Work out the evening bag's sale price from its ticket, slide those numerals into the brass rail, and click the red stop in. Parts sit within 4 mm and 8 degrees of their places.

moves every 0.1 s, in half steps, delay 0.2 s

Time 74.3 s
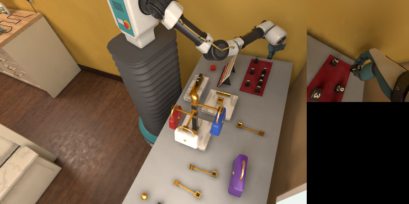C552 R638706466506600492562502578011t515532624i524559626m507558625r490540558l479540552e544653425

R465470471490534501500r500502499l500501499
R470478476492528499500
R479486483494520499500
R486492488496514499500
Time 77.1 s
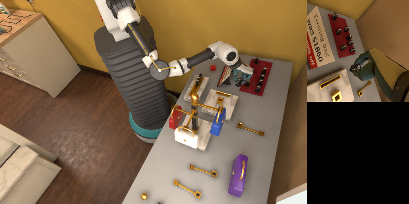C552 R571697409493598483599509513011t515532624i524559626m507558625r490542556l478542551e469653410

B498507488
hold
hold
hold
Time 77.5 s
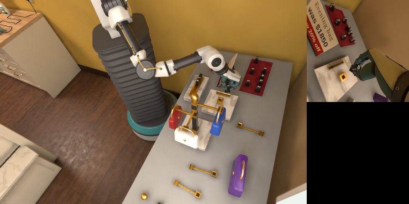C552 R561697404492598483599509507011t515532624i524559626m507558625r490542556l478542551e462653412

hold
hold
hold
hold
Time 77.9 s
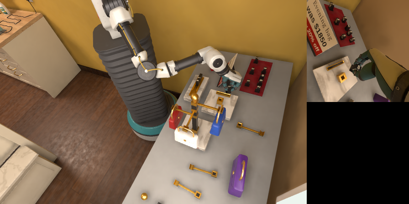C552 R562698404492598483599509507011t515532624i524559626m507558625r490542556l478542551e462653412

hold
R492498506500504500500
R481500512499508498500
R463504521499514498500m499494498r500501499
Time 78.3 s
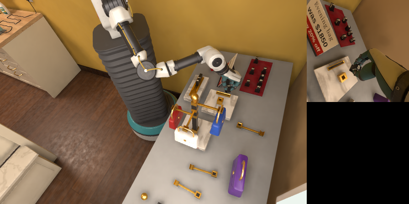C552 R562698404492598483599509507011t515532624i524559626m507558625r490542556l478542551e461653412

R446508529499520498500
R427510536499528498500
R414514542499532496500
R406520542501534494500
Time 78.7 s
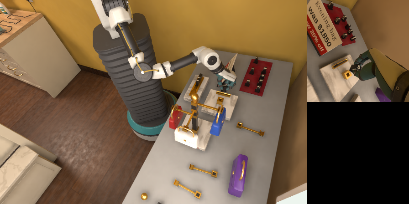C552 R554699408491598483600508495011t515533624i524559626m506559626r490543556l478542551e452655410

R405526538504534492500
R406530532504534492500
R408534528507532492500
R418530521505528494500
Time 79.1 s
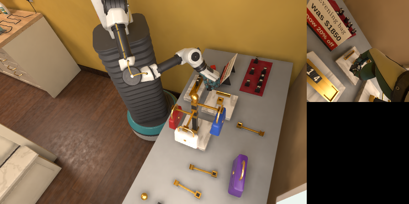C552 R535704416493599486596503473011t515533624i524559626m506559626r490543556l478542551e435656409

R432524517505524494500
R453516514505516496500
R470510511503510498500
R488504504
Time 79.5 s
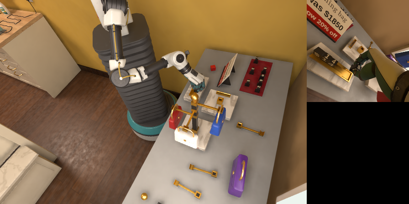C552 R520710420496600491589500455011t515533624i524559626m506559626r490543556l478542551e422657412

R497500502
hold
hold
hold
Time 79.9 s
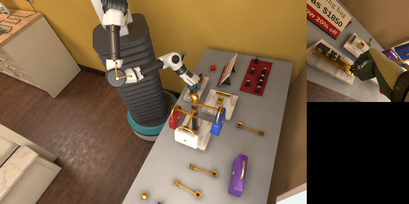C552 R517711421496600492588500453011t515533624i524559626m506559626r490543556l478542551e420657412

hold
hold
R504498502
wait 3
R501508504500498497500
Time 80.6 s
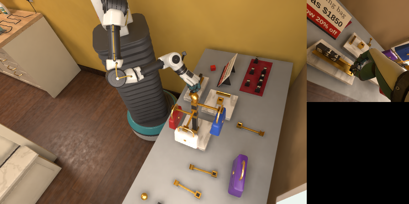C552 R517711421496600492588500453011t515533624i524559626m506559626r490543556l478542551e420657412

R502516506500496497500
R502522506500496497500
R503522508500496497500
R503520508500498497500
R502516506
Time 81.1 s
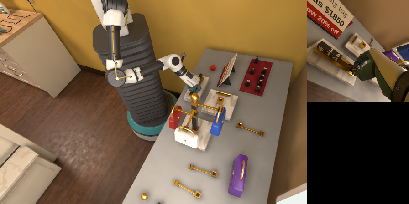C552 R518714421498600493589499454011t515533624i524559626m506559626r490543556l478542551e419659414

hold
hold
R501500502
hold
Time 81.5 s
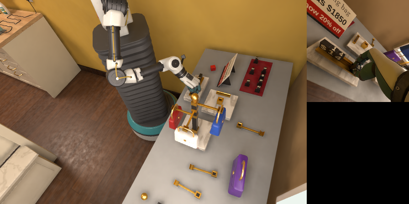C552 R518717422499600493589497455011t515533624i523559626m506559626r490543556l478542551e418661418

hold
R502500506
R506500511502502499500
R512500521
R515500529
R518500536
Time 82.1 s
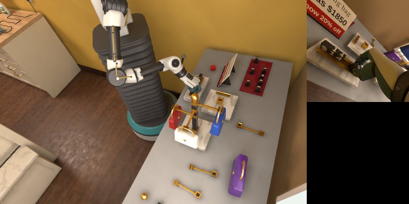C552 R519717423500600493589497455011t514533624i523559626m506559626r490543556l478542551e419663420

R519500538
R517500535
R515500529
R512500521
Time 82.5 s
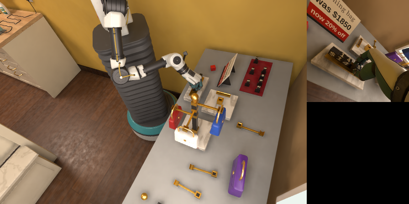C552 R522717430500600493589497454011t514533624i523559626m506559626r490543556l478542551e421669430

R509500515
R505500509
hold
hold
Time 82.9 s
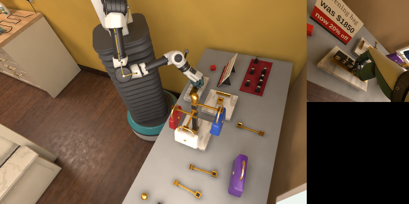C552 R524717433500600493589497454011t514533624i523559626m506559626r490543556l478542551e423671435

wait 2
Rt501507498i499496499m500497499
Rt500499500i500499500m500499500
Rt500498500i500502500m500502500
Rt500496500i500504500m500504500
Rt500493500i500510500m500510500r500499502l500499501
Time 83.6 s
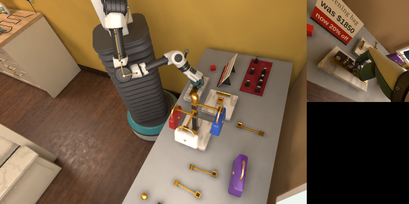C552 R524717433500600494589497454014t514531624i523560626m506559626r490543556l478542551e423671435

Rt501493500m500508500r500498506l501497503
Rt501497500i500505499m500505499r500499504l501498505
Rr500497504l500499504
Rt500502500i500499500r500499505l500500502
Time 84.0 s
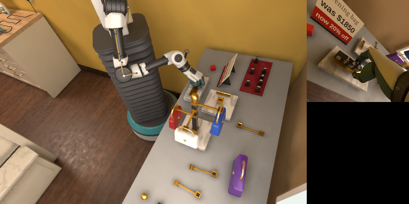C552 R524717433500600494589497454029t515524624i523569626m506568626r490541560l479539554e423671435

Rl500501503
R501492502
R501484504r500500502l500500503
R501468504
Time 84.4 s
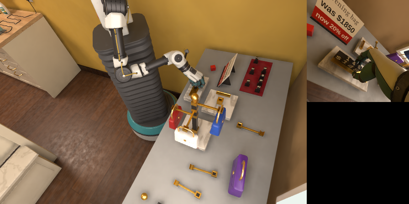C552 R524717433500600494589497454027t515526624i523568626m506568625r490540565l478540557e423671435

R502450506r500500501
R505434506498498501500
R513424507497494502500l501500501
R530426509495486504500
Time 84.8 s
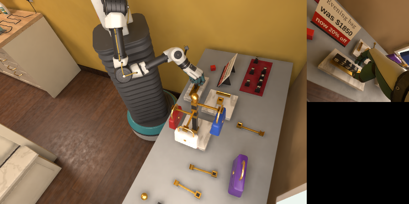C552 R524709434500600493589497455027t515526624i523568626m506568625r490540566l478539559e424671432

R553436509494476505500
R567448508492468506500
R572456508492464506500
R569462507492464506500
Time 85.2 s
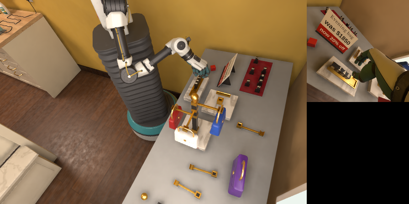C552 R531697434498599490594498465027t515526624i523568626m506568625r490540566l479539560e432670429

R568462506491464505500
R562464505492466503500
R554468504494470505500
R539476505495478504500
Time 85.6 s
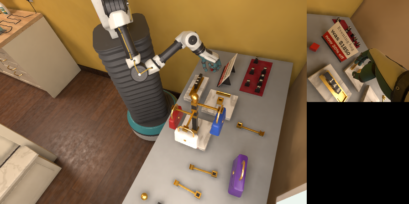C552 R546689435498598483600501493027t515526624i523568626m506568625r490540566l479539560e450668428

R525484503497486502500
R512490503
hold
R500496503500498497500
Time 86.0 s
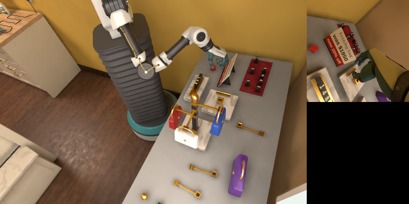C552 R553686435497598480600504504027t515526624i523568626m506568625r490540566l479539560e457667429

hold
R500496503500500500500
hold
hold
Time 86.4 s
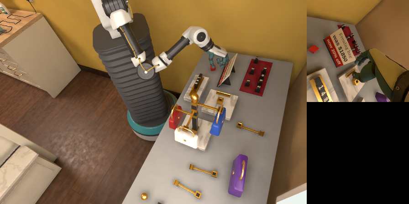C552 R553686435498598481600503505027t515526624i523568626m506568625r490540566l479539560e457667429

hold
R498498501
B503497502
B511489510
B522479519
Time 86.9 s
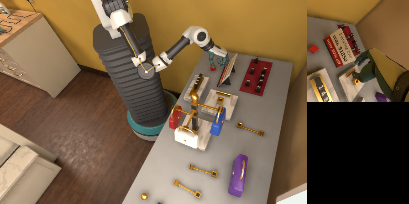C552 R553686435498598481600503504027t515526624i523568626m506568625r490540566l479539560e458667428

B531469528
B538463533
B541461535
B539462534
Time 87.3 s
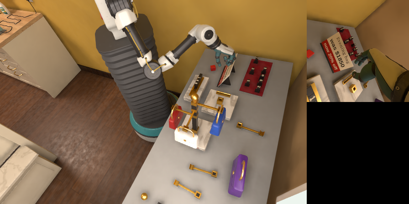C552 R569685437500598480599503511027t515526624i523568626m506568625r490540566l479539560e478667423

B532468529
B523478521
B511490510
hold
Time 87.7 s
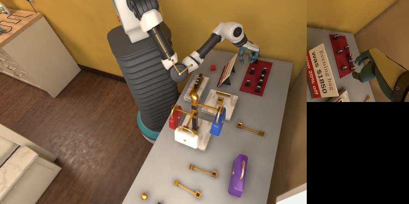C552 R595687438500598481598504520027t515526624i523568626m506568625r490540566l479539560e502667418

hold
hold
hold
hold
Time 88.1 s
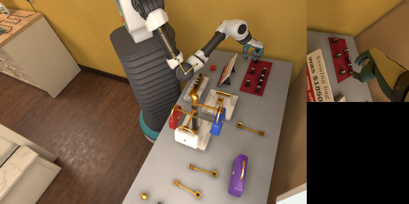C552 R595685440502598480598503521027t515526624i523568626m506568625r490540566l479539560e503667417

hold
hold
hold
hold
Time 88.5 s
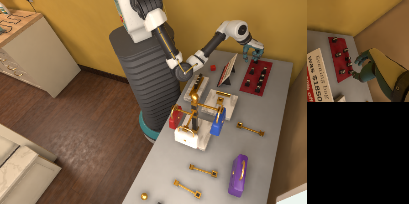C552 R597686439501598481598503521027t515526624i523568626m506568625r490540566l479539560e503667417

hold
R504502503498496501500t500502500i500498500m500498500
R513510502499492503500t500503500i500497500m500499500
R522520504497484504500t501508498i500495499m500497499r500500498l500500498
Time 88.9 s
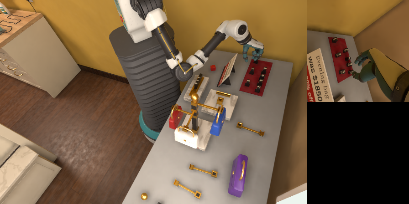C552 R596685440501598480598503521027t515526624i523568626m506568625r490540566l479539560e503667417

R532530505497476506500t500501500i500500499m500499500r499500500l500499500
R542540507495470507500t500498501i500501500r500500501
R549546507496464509500t499496501r500500501l500500501
R549550507496462509500
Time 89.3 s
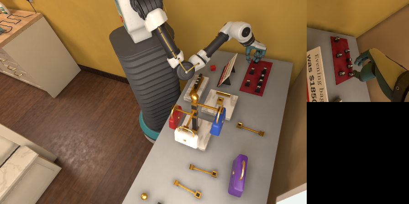C552 R601691440500598479594507533019t515531624i523564625m506566625r490540565l479539559e508666420

R548552506496460509500
R546552505497462506500
R544550506498462505500
R537544505500464504500
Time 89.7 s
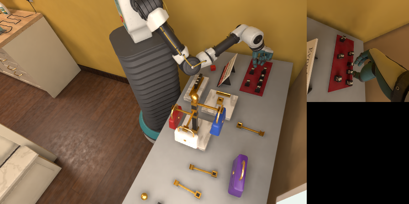C552 R612702441499597475582515556024t515527624i523566626m506566625r490540566l479539560e517664427

R530536504499468503500
R517524502501478502500
R508512502500486500500
R503504501
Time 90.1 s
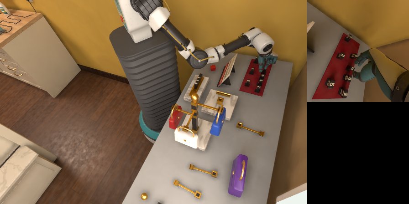C552 R619711441502597475566518573024t515527624i523566626m506566625r490540566l479539560e526660432

hold
hold
hold
hold
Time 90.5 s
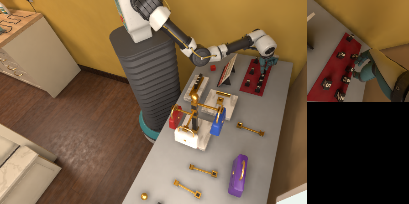C552 R620712442503597476563517576024t515527624i523566626m506566625r490540566l479539560e526659433

hold
hold
R495494498
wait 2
R496496502
hold
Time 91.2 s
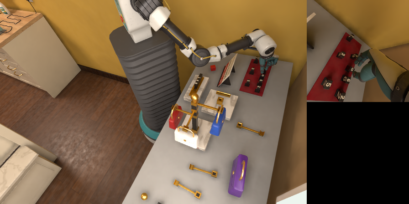C552 R620712441503597476563517576024t515527624i523566626m506566625r490540566l479539560e526659432

hold
R497504499500498500500
R501514497500496500500
R503522496500496500500
R502526495500496500500
R499530494
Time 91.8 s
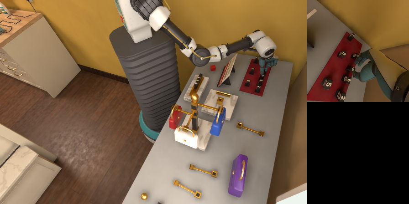C552 R620715441503597476561517577024t515527624i523566626m506566625r490540566l479539560e527659433

R499528494
R499524494
R497516495
R496508497
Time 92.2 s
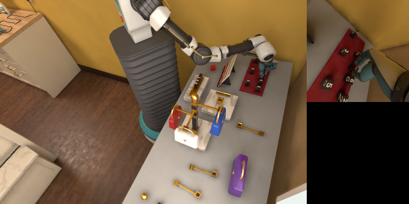C552 R621721439503597476560518578024t515527624i523566626m506566625r490540566l479539560e528658434

hold
hold
R498496501
hold
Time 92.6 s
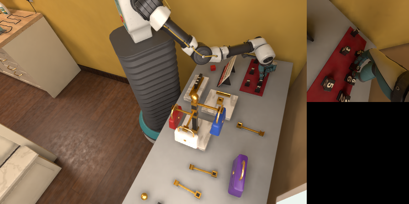C552 R621723439503597476560517578024t515527624i523566626m506566625r490540566l479539560e528658434

hold
Rt500506500i500495500m500496500
hold
Ri500494500m500496500
Rt500505500i500494500m500496500
Rt501500500i500499500m500495500
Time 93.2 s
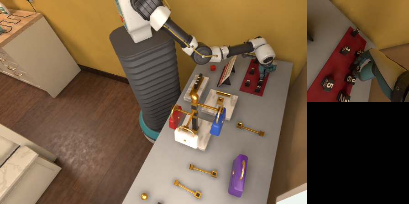C552 R621723439503597476560517578016t515532625i524562626m506563625r490540566l479539560e528658434

Rt500502499i500498499m501500500
Rt501508498i499496499m500499499r500500499l500500499
Rt501514496i499493498m500497498r500500497l500500497
Rt501516495i499491497m499494497l501500497
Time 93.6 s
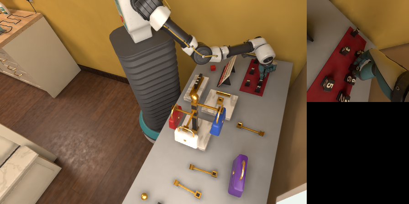C552 R621723439503597476560517578014t515531625i524560626m506561626r490540566l479539560e528658434

Rr500500497
R496490502i498491497m500493497r500500497l501501498
R496480502l501500498
R498462501r500500497l500500498
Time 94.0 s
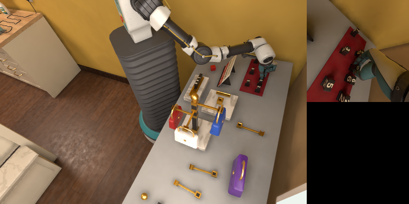C552 R621723439503597476560517578011t514534624i524560626m506561625r490540563l479539557e528658434

R498446501t502514496r500500497l500500498
R497432499500498500500
R494426497500496500500r500501497l500501498
R484428483498488501500
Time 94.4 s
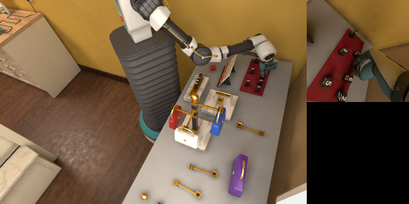C552 R621715439504597476560517578012t514534624i523560626m507561625r490540559l479540554e527658431

R470434469496474502500
R460446456494464501500i499491497r500501499l500501499
R456454449494460501500
R455462449495458503500
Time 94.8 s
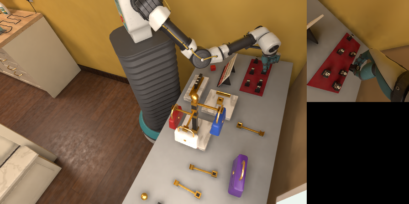C552 R617702434506596474551519584012t514534624i523560626m507561625r490541557l479541552e525656421

R455464449495458503500t503514495r499501499l500501499
R457466453495460503500
R457466453495460503500
R457468455495462503500
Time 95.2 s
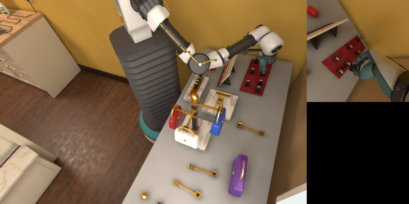C552 R610696425512596473528523593012t515534624i524560626m507561625r490541557l478542551e522652410

R460470460495466503500
R469476471495472503500
R479482482496482502500
R488490491499490503500
